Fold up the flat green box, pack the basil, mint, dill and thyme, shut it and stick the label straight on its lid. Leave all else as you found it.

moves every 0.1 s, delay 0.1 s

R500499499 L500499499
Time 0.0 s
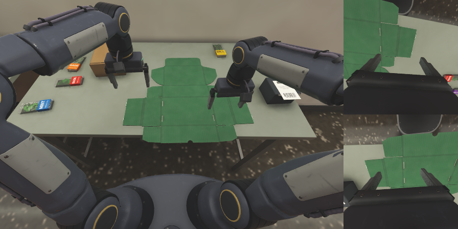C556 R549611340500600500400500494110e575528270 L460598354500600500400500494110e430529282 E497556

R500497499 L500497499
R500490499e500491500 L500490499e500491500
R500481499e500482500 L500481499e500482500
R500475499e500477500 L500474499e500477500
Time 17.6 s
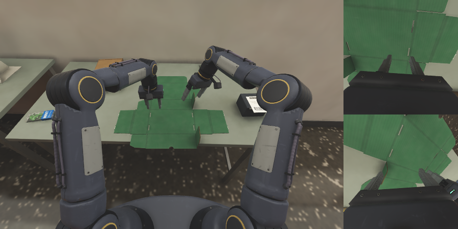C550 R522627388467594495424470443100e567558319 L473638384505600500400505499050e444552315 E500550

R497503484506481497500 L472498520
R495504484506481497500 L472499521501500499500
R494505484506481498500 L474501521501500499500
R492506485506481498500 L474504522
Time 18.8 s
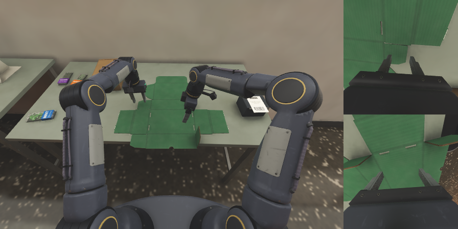C550 R514642373481598498491497400100e569554315 L452646402508600500400508499050e437568326 E500550

R499529499502493499500
R500523499
R500522499501499500500
R500513499
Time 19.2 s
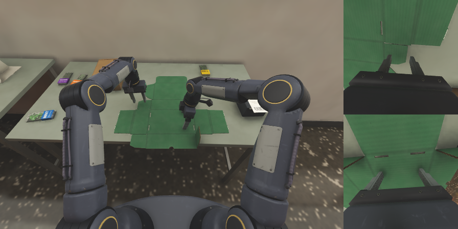C550 R514653374483598500501500400099e568559319 L452646401508600500400508499050e437568326 E500550

R501511498
R501511498
L500500500
L500502500
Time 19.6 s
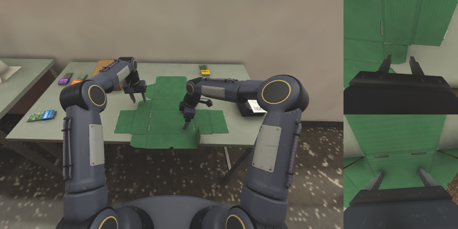C550 R514653374483598500501500400099e568560320 L452646402508600500400508499050e437568327 E500550

L501511500
L502520501
L502520500
L503512500
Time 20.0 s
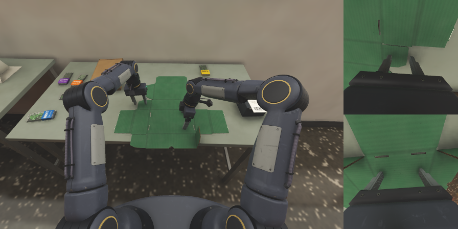C550 R514653374483598500501500400099e568560320 L453652402508600500400508499050e437571328 E500550

L505505500
L508502500
L509501500
L507499499
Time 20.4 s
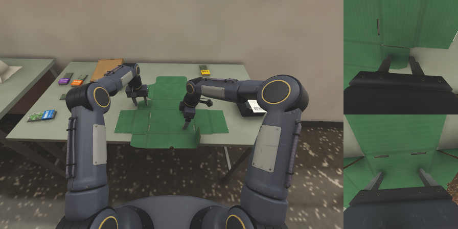C550 R514653374483599500501500400099e568560320 L454654403507600500400507499051e438572329 E500550

L505494499
L506487499
L509479499
L512476499
